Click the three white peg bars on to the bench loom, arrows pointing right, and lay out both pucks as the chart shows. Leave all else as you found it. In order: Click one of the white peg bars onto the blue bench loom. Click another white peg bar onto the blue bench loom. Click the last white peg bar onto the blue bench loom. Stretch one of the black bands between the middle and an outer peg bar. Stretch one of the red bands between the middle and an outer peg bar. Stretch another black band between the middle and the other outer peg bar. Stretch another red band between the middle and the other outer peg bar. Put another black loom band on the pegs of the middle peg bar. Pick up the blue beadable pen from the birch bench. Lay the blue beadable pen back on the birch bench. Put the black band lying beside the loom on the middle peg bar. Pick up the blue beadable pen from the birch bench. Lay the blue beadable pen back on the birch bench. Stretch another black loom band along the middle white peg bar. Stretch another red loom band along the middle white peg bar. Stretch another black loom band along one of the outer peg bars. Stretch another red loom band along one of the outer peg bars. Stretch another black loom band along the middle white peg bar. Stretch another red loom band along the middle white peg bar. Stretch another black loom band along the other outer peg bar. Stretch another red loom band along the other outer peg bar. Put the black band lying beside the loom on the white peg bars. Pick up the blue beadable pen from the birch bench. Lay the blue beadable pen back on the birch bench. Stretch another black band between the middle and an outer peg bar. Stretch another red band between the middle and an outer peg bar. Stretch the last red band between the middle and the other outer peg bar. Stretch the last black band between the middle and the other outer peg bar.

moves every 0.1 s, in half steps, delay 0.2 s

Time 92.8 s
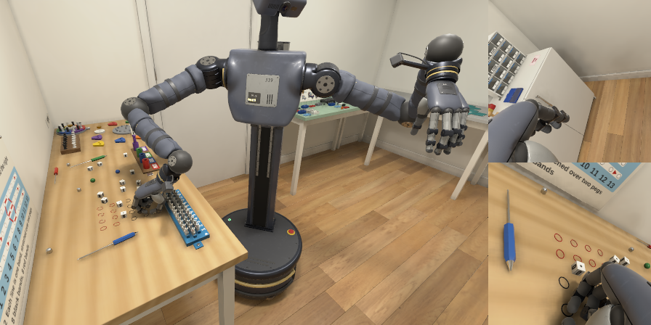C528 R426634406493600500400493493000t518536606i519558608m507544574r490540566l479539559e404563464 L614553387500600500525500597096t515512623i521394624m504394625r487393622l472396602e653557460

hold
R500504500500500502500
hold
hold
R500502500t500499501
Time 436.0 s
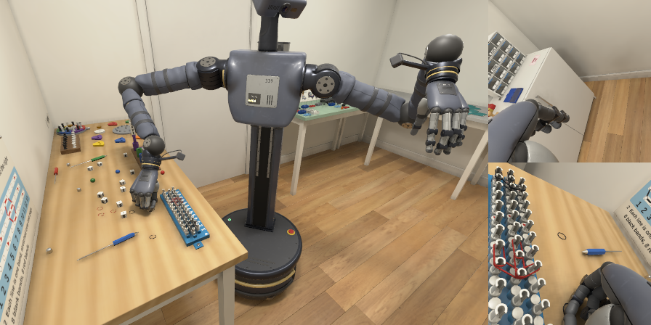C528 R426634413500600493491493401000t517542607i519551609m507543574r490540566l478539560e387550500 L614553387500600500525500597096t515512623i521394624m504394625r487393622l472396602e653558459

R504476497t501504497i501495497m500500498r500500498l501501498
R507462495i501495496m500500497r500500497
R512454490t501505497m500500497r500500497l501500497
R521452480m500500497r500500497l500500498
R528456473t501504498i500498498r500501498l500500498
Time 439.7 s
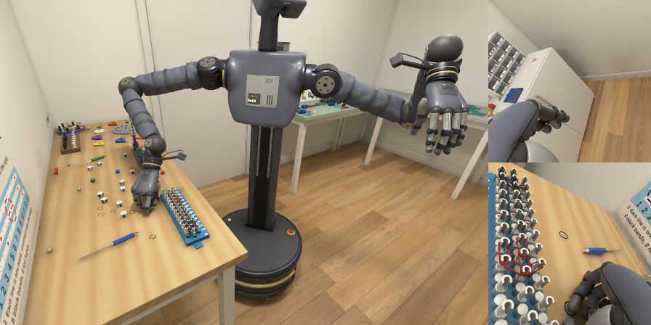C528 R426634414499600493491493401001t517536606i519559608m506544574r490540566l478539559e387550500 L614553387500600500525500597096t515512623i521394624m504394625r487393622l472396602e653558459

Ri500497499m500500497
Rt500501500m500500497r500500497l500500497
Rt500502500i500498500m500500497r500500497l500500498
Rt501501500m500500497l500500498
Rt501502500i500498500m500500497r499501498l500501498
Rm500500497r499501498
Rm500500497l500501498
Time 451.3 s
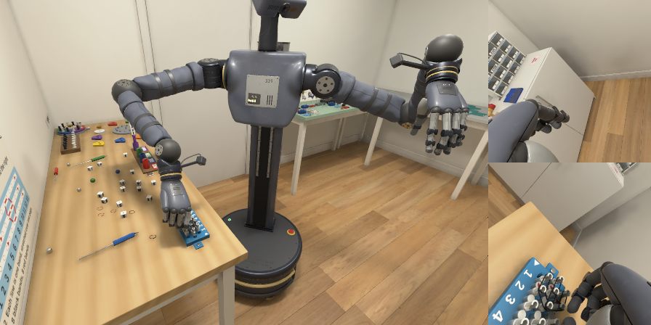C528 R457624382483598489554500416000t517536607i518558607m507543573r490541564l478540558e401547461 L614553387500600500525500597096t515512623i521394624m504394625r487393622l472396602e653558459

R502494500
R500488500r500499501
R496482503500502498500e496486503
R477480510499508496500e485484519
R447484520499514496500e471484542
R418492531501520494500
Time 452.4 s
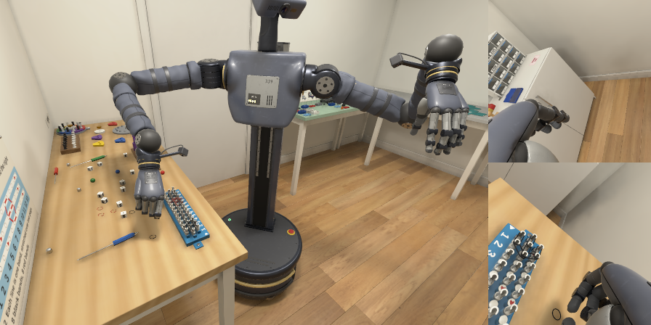C528 R434620390488599491535496406000t517536607i518558608m506543574r490540566l478540559e390543481 L613553387500600500525500597096t515512623i521394624m504394625r487393622l472396602e653558459

R412518530499524492500e487494551
R414520532499522492500
R414518532499522494500
R414520532501524494500
R414518530499524492500
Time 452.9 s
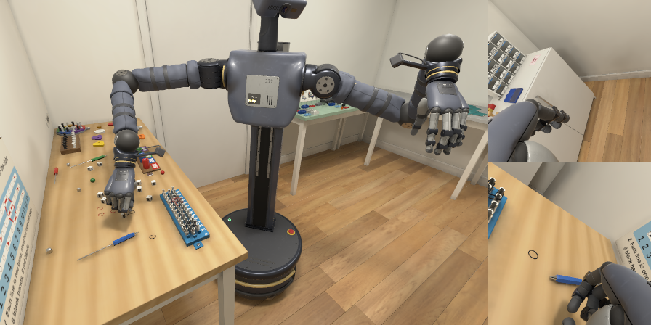C528 R411624398494600493514494401000t517536607i518558608m506543574r490540566l478540559e387542495 L614553387500600500525500597096t515512623i521394624m504394625r487393622l472396602e653558459

R416518530499522492500
R426516528499518494500
R445512520499514496500
R470506512500508498500
R487502504
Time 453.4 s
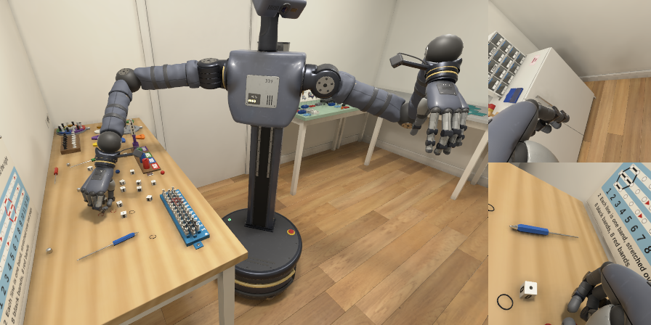C528 R390629406499600493494493400000t517536607i518558608m506543574r490540566l478540559e386542502 L613553387500600500525500597096t515512623i521394624m504394625r487393622l472396602e653558459

hold
hold
hold
R502504498
R501508496502502500500
R499514496
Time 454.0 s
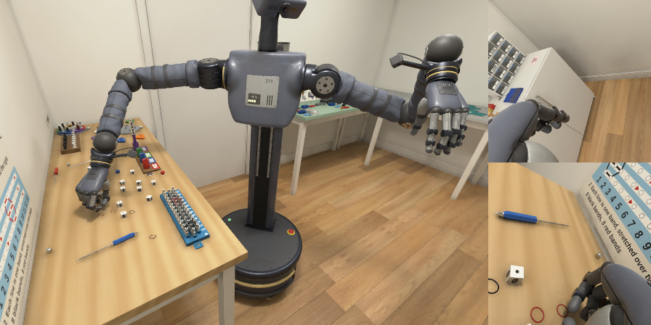C528 R387630407499600493491493401000t517536607i518558608m506543574r490540566l478540559e386542502 L614553387500600500525500597096t515512623i521394624m504394625r487393622l472396602e653558459

R499518496
R500516498
R500512498
R500510500
R500506500
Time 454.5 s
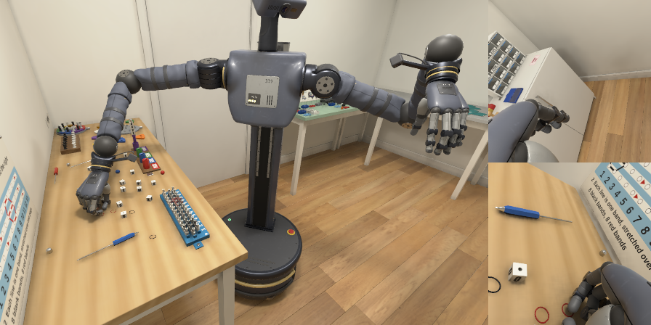C528 R387633406499600494491494401000t517536607i518558608m506543574r490540566l478540559e386544500 L613553387500600500525500597096t515512623i521394624m504394625r487393622l472396602e653558459

R500504500
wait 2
R500502500
R500500500t500502500i500496500
Rt500503500
Ri500495500
Rt500503500i500495500
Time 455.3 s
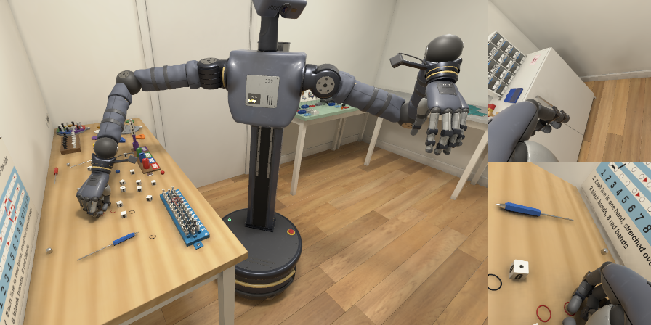C528 R387634406499600494491494401000t517537606i519557608m506543574r490540566l478540559e386544500 L614553387500600500525500597096t515512623i521394624m504394625r487393622l472396602e653558459

Rt500503501i501495500
Rt500503500i501495499
Rt500504500i501495499
Rt500505499
hold
Rt500501499i500498499
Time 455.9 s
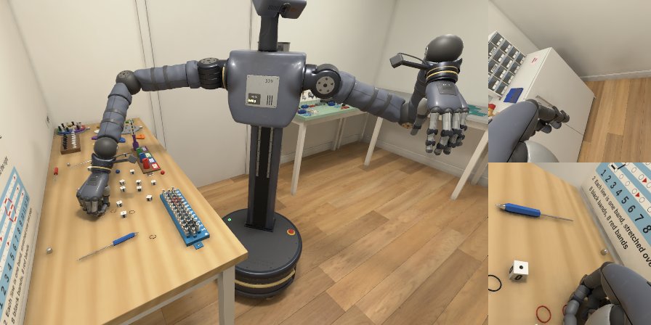C528 R387634406499600494491494401000t517541608i519551609m506543574r490540566l478540559e386544500 L614553387500600500525500597096t515512623i521394624m504394625r487393622l472396602e653558459

R500500500t501504497i501496497m500500499r500500499l501500499
R500496500i501495497m500500497r500500497l501500497e499492496
R502486500
R506472499i500496497m500500497r500500497
R514462501m500500497r500500497l500500498
R523452502m500500497r500501498
R536452499r500501498l500501498
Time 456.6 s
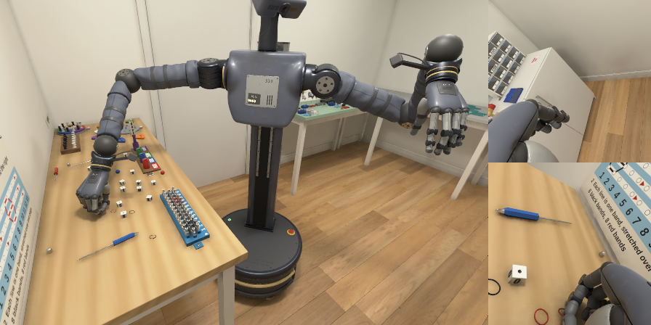C528 R388630406499600494491494401000t517541607i519551609m506543571r490540562l479540557e386542502 L614553387500600500525500597096t515512623i521394624m504394625r487393622l472396602e653558459

R551458499m500501498
R555466498
R545476500
R527486501
hold
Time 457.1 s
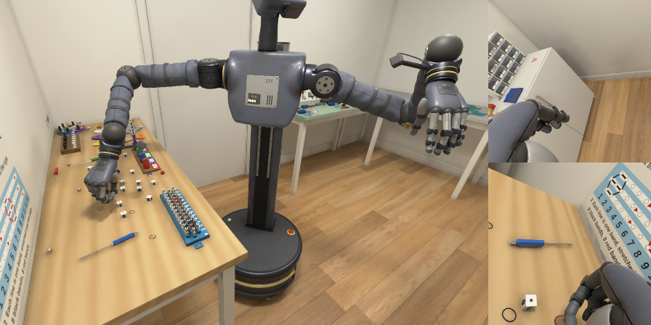C528 R399619406499600494491494401000t517541607i519551608m506544567r490541560l479541554e385540505 L614553387500600500525500597096t515512623i521394624m504394625r487393622l472396602e653558459

hold
hold
R520500498498492500500
R540498499498482498500
R565496498498472498500
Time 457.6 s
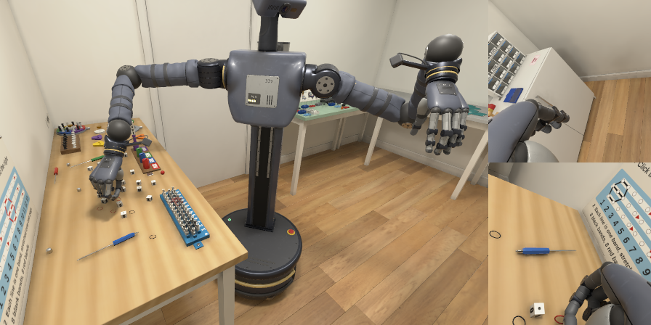C528 R401618406499600494491494401000t517541607i519551608m506544567r490541560l478541554e385540505 L613553387500600500525500597096t515512623i521394624m504394625r487393622l472396602e653558459

R581496497498466500500
R589498498498462500500
R591496498498460498500e501498473
R589496498498460498500e502494467
R589496498496460499500e504498465
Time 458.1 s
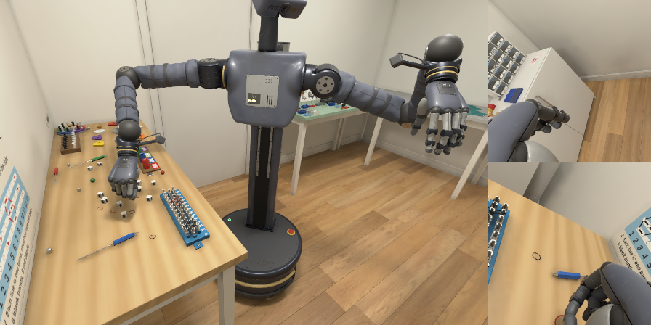C528 R421617405502600492520491402000t517541607i519551608m506544567r490541560l478541554e386540500 L614553387500600500525500597096t515512623i521394624m504394625r487393622l472396602e653558459

R585498499498462498500e507500458
R577502498498466498500e507498458
R553512499498478498500
R529522501500488498500
R511526504
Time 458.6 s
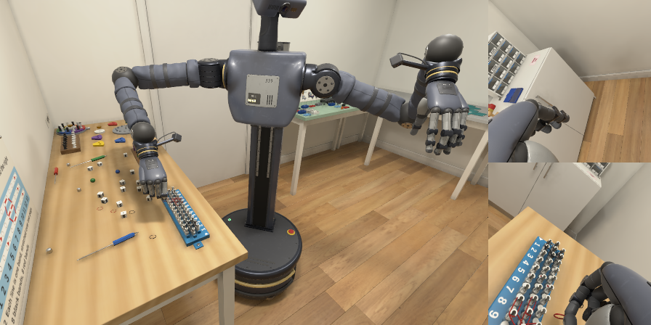C528 R443617405505599490551489415000t517541607i519551608m506544567r490541560l478541554e387540490 L614553387500600500525500597096t515512623i521394624m504394625r487393622l472396602e653558459

R501522504500498500500
R495516507
R494510509
R494506509
R496502509
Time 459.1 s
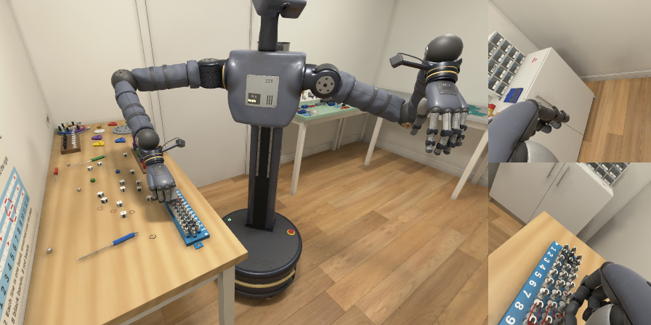C528 R445623406506599490554489416000t517541607i519551608m506544567r490541560l478541554e388542489 L614553387500600500525500597096t515512623i521394624m504394625r487393622l472396602e653558459

R496502511499502504500
R498500511496502511500
R500500510495502519500
R501500508493502526500
R503500504491502528500
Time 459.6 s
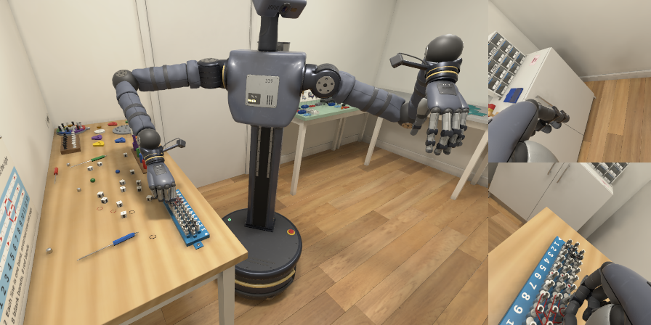C528 R444623409501599489554490416000t517541607i519551608m506544567r490541560l478541554e387544492 L614553387500600500525500597096t515512623i521394624m504394625r487393622l472396602e653558459

R503500504491500528500
R505500503491500528500m500499501
R505500503491502526500
R503500506490502524500
R499500508492502522500
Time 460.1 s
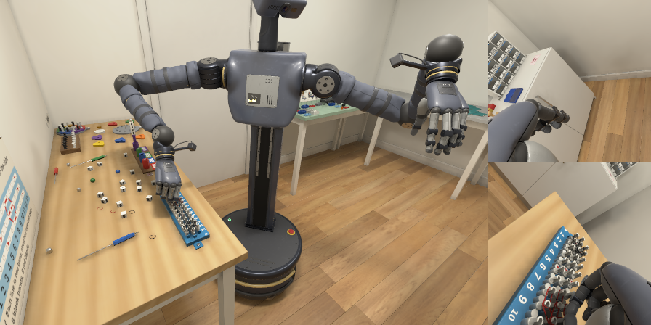C528 R443623409476595481554497416000t517541607i519551608m506544568r490541560l478541554e388548491 L614553387500600500525500597096t515512623i521394624m504394625r487393622l472396602e653558459

R498500511497500515500
R495500515499500506500
R490500514
R490502510
R490500502
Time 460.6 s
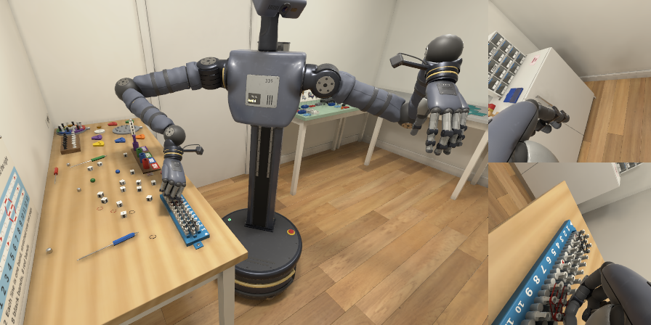C528 R442623412463590477554500416000t517541607i519551608m506543568r490541560l478541554e388550491 L614553387500600500525500597096t515512623i521394624m504394625r487393622l472396602e653558459

R489500498
R491498496
R491498496
hold
hold
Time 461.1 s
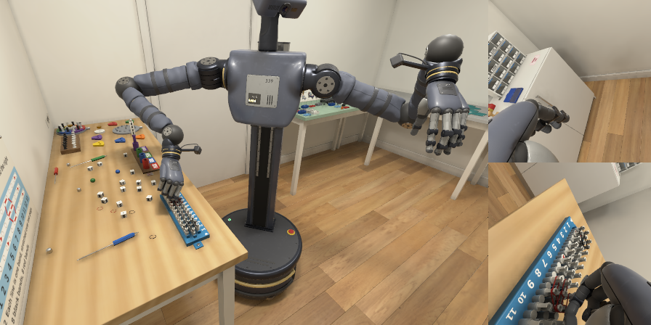C528 R441623412464590477554500416000t517541607i519551608m506543568r490541560l478541554e388549493 L614553387500600500525500597096t515512623i521394624m504394625r487393622l472396602e653558459

hold
hold
R496502499
R493502497
R493502493505500493500
R494502491510500486500
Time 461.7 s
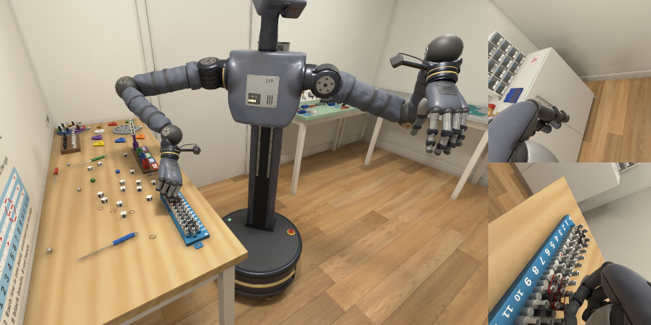C528 R440623411464590477554500416000t517541607i519551608m506543568r490541560l478541554e388549493 L614553387500600500525500597096t515512623i521394624m504394625r487393622l472396602e653558459

R494502491513500481500
R497502492514500477500
R499502494512500477500
R499500496509500484500
R500498498504500491500e499484494
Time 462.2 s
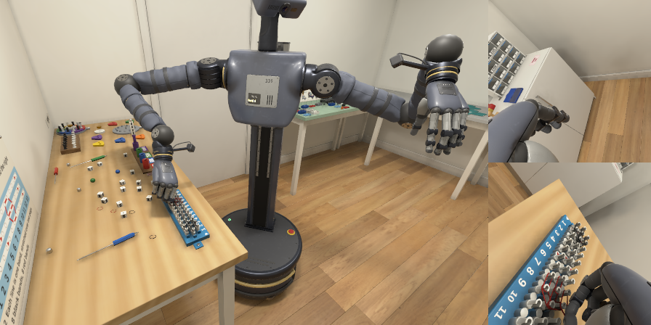C528 R439624410478596486554500416000t517541607i519551608m506543568r490541560l478541554e387546492 L614553387500600500525500597096t515512623i521394624m504394625r487393622l472396602e653558459

hold
R500500500
hold
Rt501503498r500500501l500500501
Rt501501499i501499499m500500501r500500502
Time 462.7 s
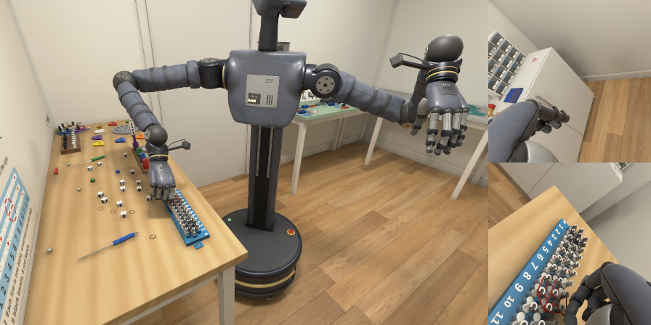C528 R439624409483598489554500416000t517541607i519551608m506543568r490541560l478541554e387544491 L614553387500600500525500597096t515512623i521394624m504394625r487393622l472396602e653558459

Rt501498499i500503499m500499503r500499503l501498503
Rt500495500i499506500m500499504r500498503l500499504
Rt500496500i499506500m500500505r500499503l501499503
Rm500501503l500500502
hold
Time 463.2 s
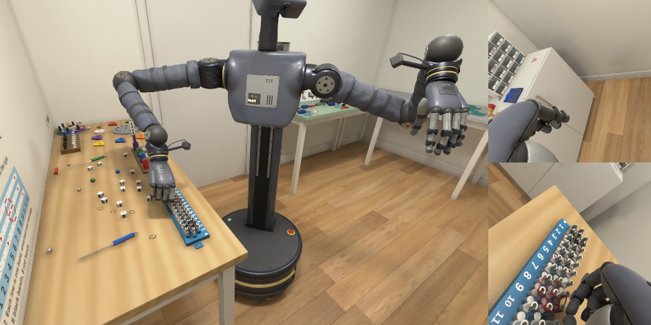C528 R439624409483598489554500416000t517537607i519556608m506542572r490539564l479539558e387544491 L614553387500600500525500597096t515512623i521394624m504394625r487393622l472396602e653558459

Rr500501501l500500501
hold
R502496500r500501501
R502492500
R504486497
R505482495500504500500
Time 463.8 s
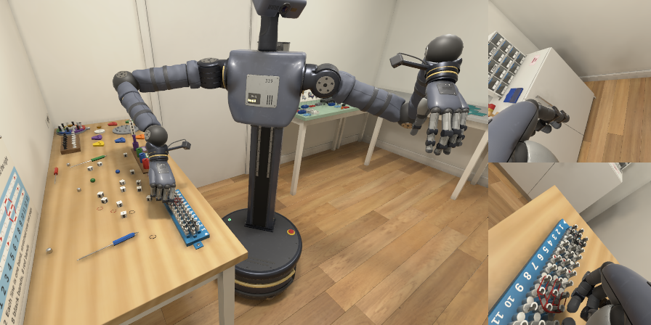C528 R440623409483598489554500416000t517536607i519558608m506543574r491540566l479539560e387543491 L614553387500600500525500597096t515512623i521394624m504394625r487393622l472396602e653558459

R504482491500514498500
R501488486499524496500
R500494478499532494500
R499498474497536494500
R497498472497538494500
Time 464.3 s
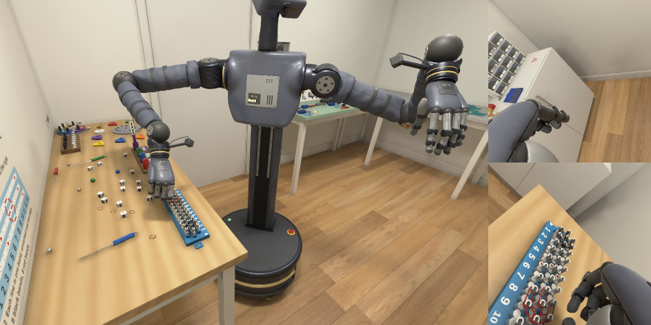C528 R440619406484598491540498408000t517536607i519558608m506543574r490540566l479539560e388545489 L614553387500600500525500597096t515512623i521394624m504394625r487393622l472396602e653558459

R497498472497538494500
R497498474497538494500
R497500474497538494500
R497498472497538494500
R497498474497538494500
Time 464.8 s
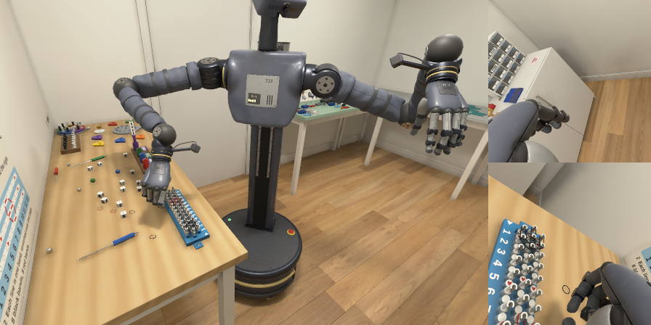C528 R440619399487599494505494400000t517536607i519558608m506543574r490540566l479539560e391550483 L614553387500600500525500597096t515512623i521394624m504394625r487393622l472396602e653558459

R497498474497538494500
R497502474497538494500e517510462
R499506472497538494500e519514462
R499512472497538494500e522520463
R499524474497538494500
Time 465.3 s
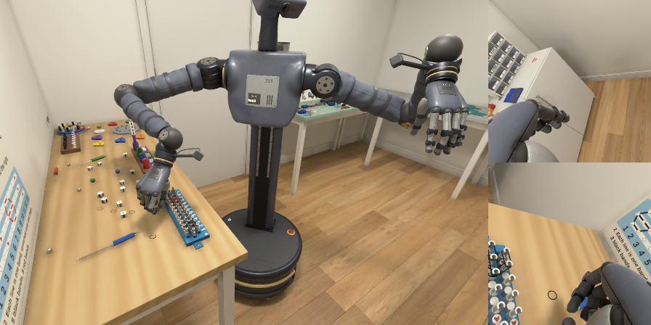C528 R439619392491599495470492405000t517536607i519558608m506543574r490540566l479539560e395554474 L614553387500600500525500597096t515512623i521394624m504394625r487393622l472396602e653558459

R499532474497538494500
R499534474497536494500
R500532476497534496500
R501524482499528496500
R500516488499520496500
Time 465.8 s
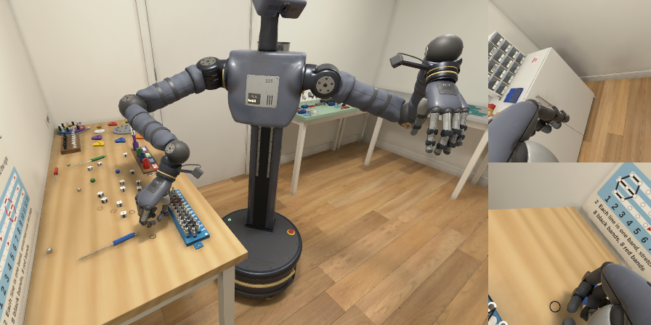C528 R439627385494600495440493421000t517536607i519558608m506543574r490540566l479539560e403562465 L614553387500600500525500597096t515512623i521394624m504394625r487393622l472396602e653558459

R499508494
hold
R500500500
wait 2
R498504500
R498510498
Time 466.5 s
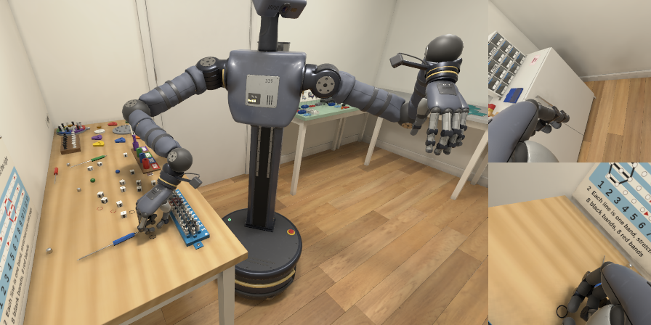C528 R439629383496600495433494426000t517536607i519558608m506543574r490540566l479539560e405564463 L614553387500600500525500597096t515512623i521394624m504394625r487393622l472396602e653558459

R498516498498500500500
R498518498
R498516500
R500514500e503500495
R500510500
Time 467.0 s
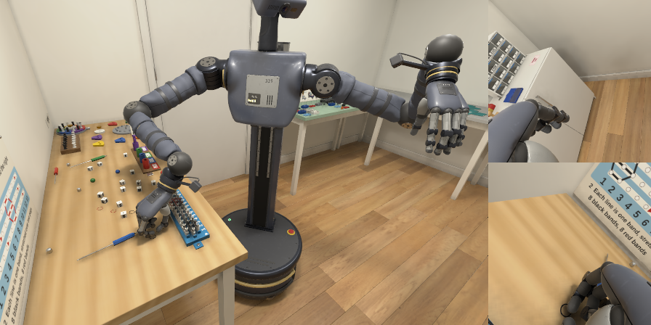C528 R439633383495600495433493426000t517536607i519558608m506543574r490540566l479539560e406566463 L614553387500600500525500597096t515512623i521394624m504394625r487393622l472396602e653558459

R500506500
R500504500
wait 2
R500502500
Rt500502500i500496500
R500500500t500503500i500495500
Ri500495500
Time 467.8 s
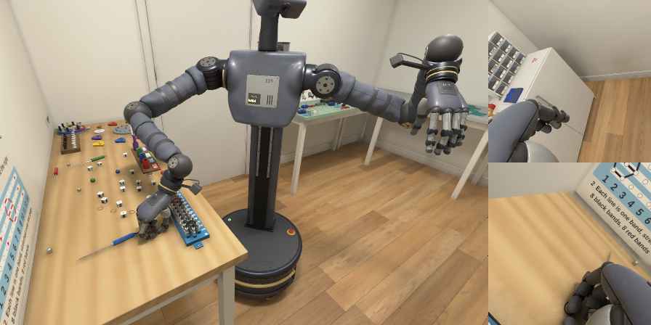C528 R439634383495600494433493426000t517537606i519557608m506543574r490540566l479539560e406566463 L614553387500600500525500597096t515512623i521394624m504394625r487393622l472396602e653558459

Rt500503501i500496500
Rt500503501
Rt500503500i501495499
Rt500504500
Rt500505499i501495498
Rt500502499i500498499
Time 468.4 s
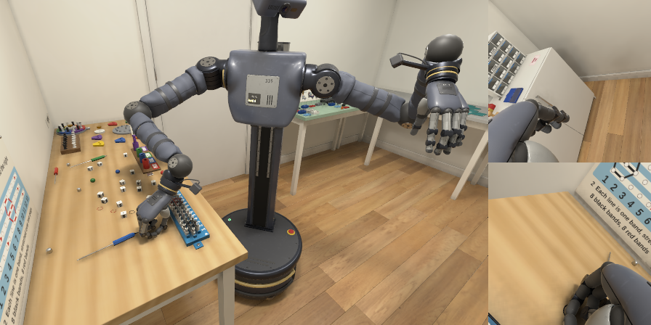C528 R439634383495600494433493426000t517541607i519552608m506543574r490540566l479539560e406565462 L614553387500600500525500597096t515512623i521394624m504394625r487393622l472396602e653558459

Rt500503498i500496498l500500499
Rt501504497i501495497m500500497r500500497l500500497
Rl501500497
Ri501495497m500500497
Rm500500497r499500497l501501498
Rm500500497l500500498
Rm500500497r500500497l500500498
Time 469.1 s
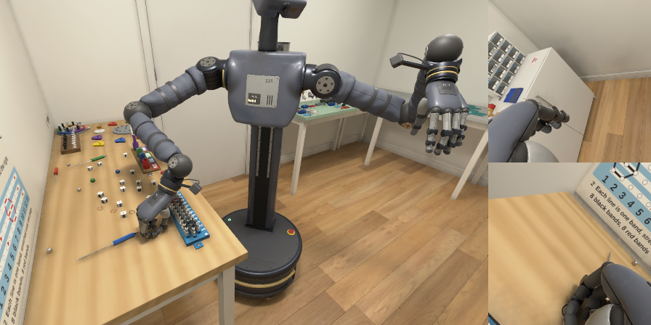C528 R439634383495600494433493426000t517541607i519551608m507543571r491540563l479539557e406565462 L614553387500600500525500597096t515512623i521394624m504394625r487393622l472396602e653558459

R498500500m500500497r500501497l500500498
R500494500l500501498
R500486500t501504498i501496498m500501499
R502478498r500501500l500501500
R501468496
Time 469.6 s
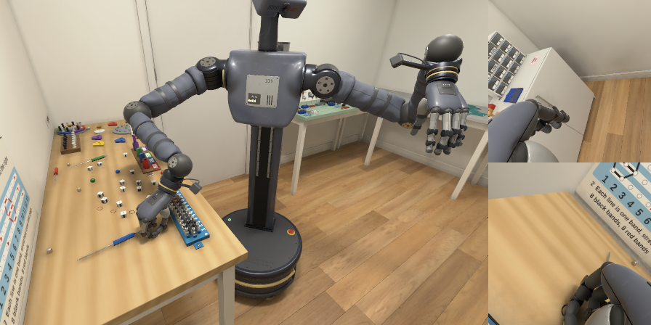C528 R439633383495600495433493426000t517541607i519551608m507544566r490541559l478540553e406565463 L614553387500600500525500597096t515512623i521394624m504394625r487393622l472396602e653558459

R505458495
R510452490m500500501
R514452485
R515460483r500500501
R514472485e509484480
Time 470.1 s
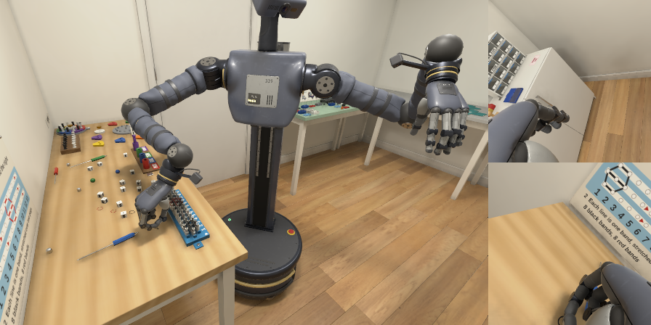C528 R441622380495600494433493426000t518541607i520551609m507544567r490542559l478541554e405561461 L614553387500600500525500597096t515512623i521394624m504394625r487393622l472396602e653558459

R508484490l501500501
hold
hold
hold
R494520499
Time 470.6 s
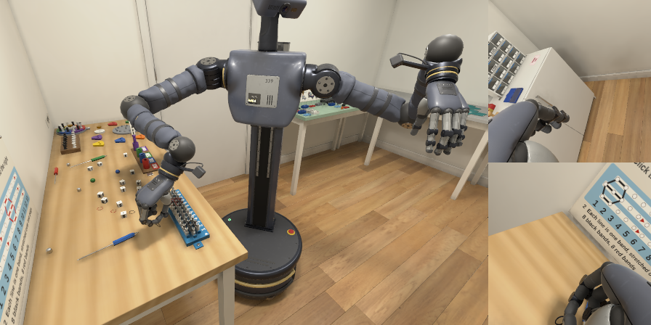C528 R443618378495600495433493426000t518541607i520551609m507544567r490542560l479541554e406559458 L614553387500600500525500597096t515512623i521394624m504394625r487393622l472396602e653558459

R487542498
R486558501
R489560504
R497546507
R504526509t500503498i500497498
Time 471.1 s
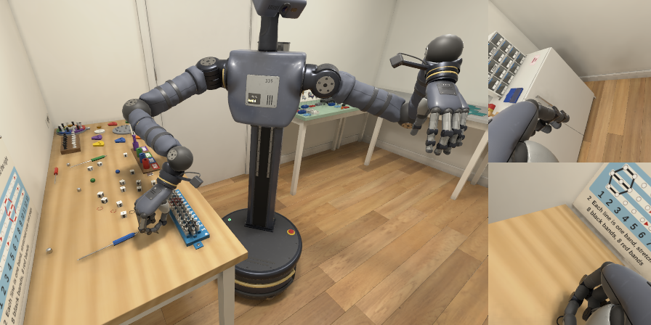C528 R440629379495600495433493426000t518541607i520551609m507544567r490542560l479541554e407564460 L614553387500600500525500597096t515512623i521394624m504394625r487393622l472396602e653558459

R508516509t500502498i500499498m500499502r500499501l500499501
R505512507t500498499i499503499m500498504r500498503l500499502
R503508504t500496500i499506500m500500503r500498504l500500503
Rt500495500i499506500m500500502l500500503
R502498502t500497500m500500502r500500502
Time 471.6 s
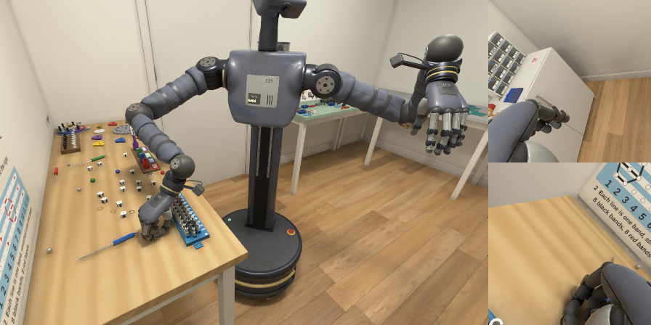C528 R441634380495600494433493426000t517539606i519554608m507543570r490540563l479540556e408567460 L614553387500600500525500597096t515512623i521394624m504394625r487393622l472396602e653558459

R502494502m499499503r500500502
R502486502m499500502l500499501e497488496
R500480502m500501502
R500480502r500501501
R502484502l500500501
